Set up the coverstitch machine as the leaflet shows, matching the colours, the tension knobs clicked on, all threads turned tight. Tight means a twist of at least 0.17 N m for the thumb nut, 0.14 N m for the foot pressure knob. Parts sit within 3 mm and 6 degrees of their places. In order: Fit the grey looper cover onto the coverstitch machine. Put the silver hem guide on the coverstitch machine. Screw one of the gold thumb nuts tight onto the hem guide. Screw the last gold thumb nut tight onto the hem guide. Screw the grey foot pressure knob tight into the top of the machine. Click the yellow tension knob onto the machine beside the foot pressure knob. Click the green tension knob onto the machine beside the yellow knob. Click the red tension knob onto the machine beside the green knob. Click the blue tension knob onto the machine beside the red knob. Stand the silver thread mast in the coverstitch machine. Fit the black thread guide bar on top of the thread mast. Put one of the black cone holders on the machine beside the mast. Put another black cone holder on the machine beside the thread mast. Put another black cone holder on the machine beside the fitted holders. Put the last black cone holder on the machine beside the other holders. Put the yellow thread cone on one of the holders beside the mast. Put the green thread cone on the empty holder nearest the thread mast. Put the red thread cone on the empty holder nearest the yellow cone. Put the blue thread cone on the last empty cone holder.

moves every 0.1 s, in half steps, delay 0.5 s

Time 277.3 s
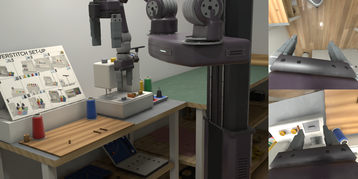C513 R482592674501600500438501422058e474465676 L478525524500600500563500422094e530424536

R417500436
R422500442
R422500442501500503500
R414500435502500505500
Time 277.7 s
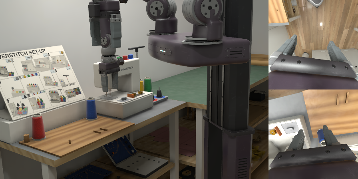C513 R464592658501600500438501421058e463465656 L477526523500600500563500422094e530424536

R409500431505500508500
R409500431506500511500
R409500431506500511500
R411500431506500511500
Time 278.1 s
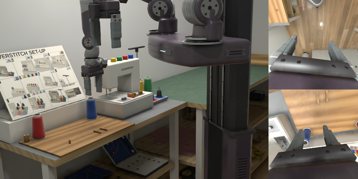C513 R447592644500600500438500421058e458467642 L478526523500600500563500422094e530424536

R408500433505500510500
R410502433503500508500
R414508435502498505500
R419516439
